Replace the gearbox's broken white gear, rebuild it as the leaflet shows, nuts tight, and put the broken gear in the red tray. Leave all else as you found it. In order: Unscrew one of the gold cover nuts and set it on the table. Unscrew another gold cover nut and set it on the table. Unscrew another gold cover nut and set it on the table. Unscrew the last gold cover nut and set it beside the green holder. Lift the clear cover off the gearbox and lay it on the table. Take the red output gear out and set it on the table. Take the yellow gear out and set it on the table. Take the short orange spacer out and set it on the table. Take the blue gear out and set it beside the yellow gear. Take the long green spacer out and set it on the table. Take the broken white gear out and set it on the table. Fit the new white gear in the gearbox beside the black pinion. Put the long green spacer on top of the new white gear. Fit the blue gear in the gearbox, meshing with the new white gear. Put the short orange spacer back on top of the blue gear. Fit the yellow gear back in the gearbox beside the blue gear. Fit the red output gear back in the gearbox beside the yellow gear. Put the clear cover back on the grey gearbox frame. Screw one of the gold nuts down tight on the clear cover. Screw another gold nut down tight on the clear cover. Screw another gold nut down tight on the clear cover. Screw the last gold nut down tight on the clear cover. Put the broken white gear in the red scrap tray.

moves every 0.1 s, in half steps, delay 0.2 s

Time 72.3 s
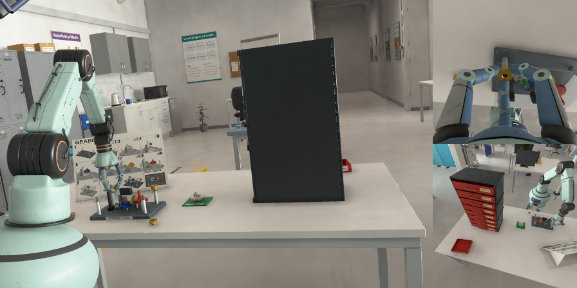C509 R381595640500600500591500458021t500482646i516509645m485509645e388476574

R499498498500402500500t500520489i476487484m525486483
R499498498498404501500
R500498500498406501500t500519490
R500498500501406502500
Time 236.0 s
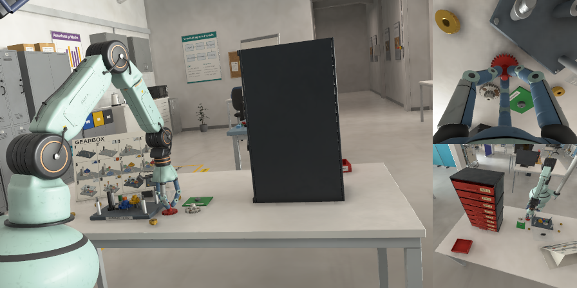C509 R442608606500600500515500599010t500487647i511507647m489506647e419474562

Rt500510494i486492491m514492491
Ri486492491m514492491
R500496500
R500490500
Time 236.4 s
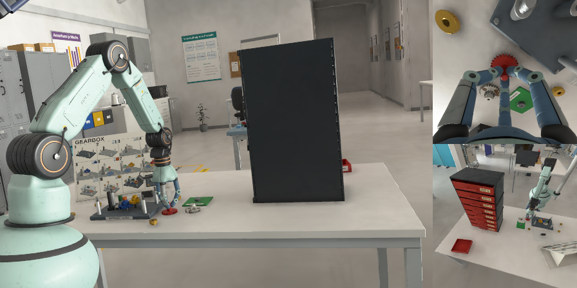C509 R442608606500600500515500599007t500488646i510506646m490505647e419474562

R497474499500494500500
R496456500500488500500
R490436503500482500500
R482424505498478501500
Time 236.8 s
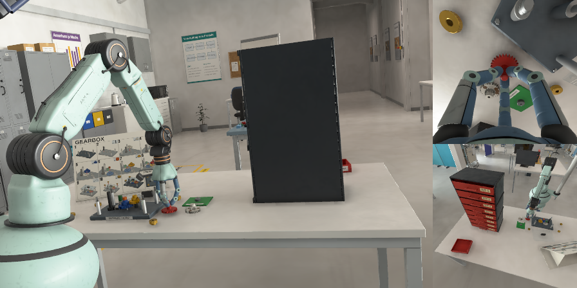C509 R442606606500600500514500599007t500488646i509506646m490505646e419472560

R466428508498476501500
R449442515500476500500
R433466520500476500500
R423486523498474501500
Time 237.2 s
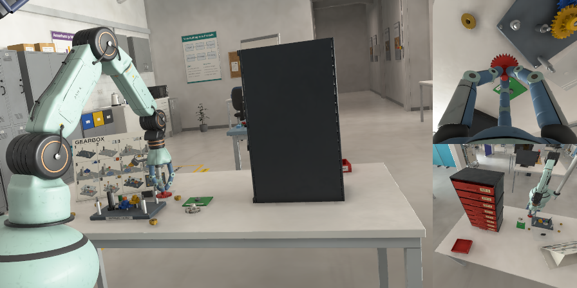C509 R438590607500600500498500600007t500488646i509506646m490505646e413464554

R426502524499476503500
R436512521501480502500
R454518512500486500500
R473520506500490500500
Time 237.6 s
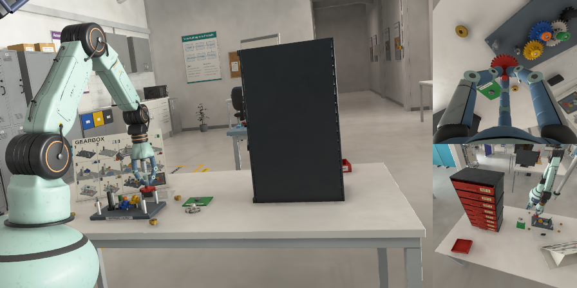C509 R420586612500600500477500597007t500488646i509506646m490505646e404461554

R489516504501494502500
R497508502501496502500
hold
R500502500
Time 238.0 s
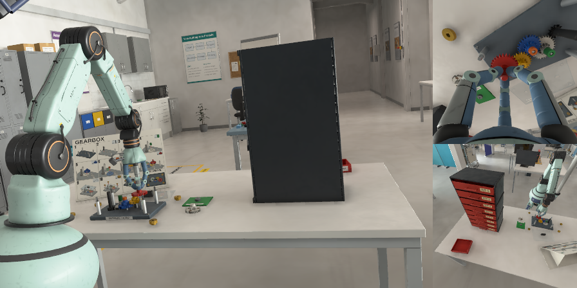C509 R415590614500600500471500596007t500488646i509506646m490505646e403463556

hold
hold
R501504502
R501508502t500510495i488492492
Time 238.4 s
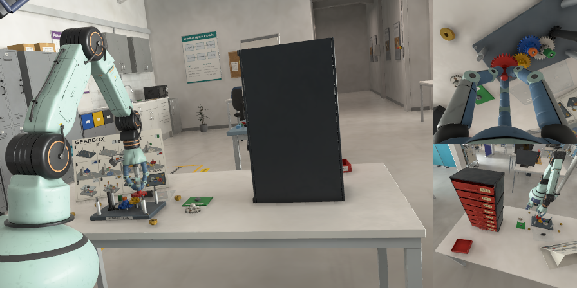C509 R415591614500600500470500595007t500488646i509506646m490505646e404463557

R501510502
R501510502
R500510500
R500508500
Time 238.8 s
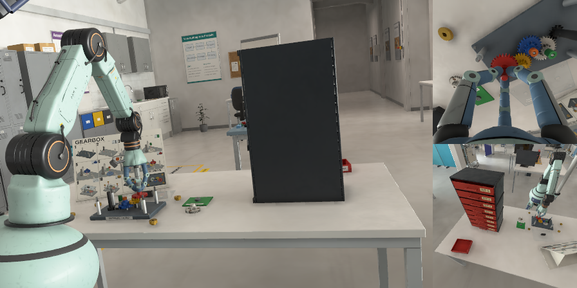C509 R415592614500600500470500595007t500488646i510505646m490505646e404464558

R500506500
hold
hold
hold
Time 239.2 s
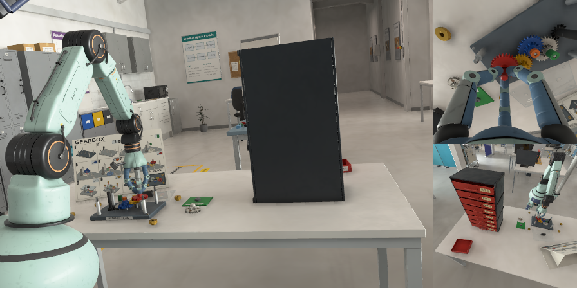C509 R415594614500600500470500595007t500488646i510505646m490505646e404465559

R500502500499492498500
R500504500499484498500
R500504500500482500500
R500504500500482500500
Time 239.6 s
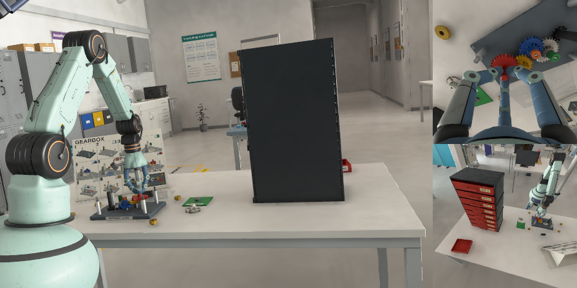C509 R415594614500600500465500594007t500488646i510505646m490505646e404465559

R500504500500482500500
R500502500500482500500
R500502500500482500500
R500502500500482500500
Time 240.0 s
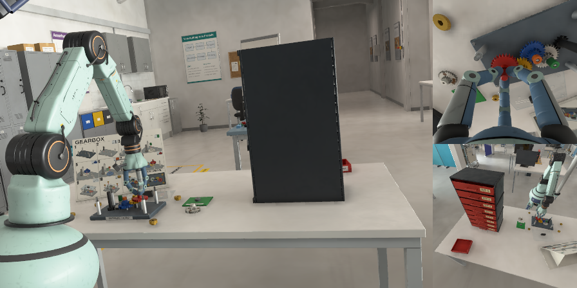C509 R415595614500600500452500588007t500488646i510505646m490505646e404465560

R500504500500482500500
R500504500500484500500
R500504500500498500500
R500506500500512500500
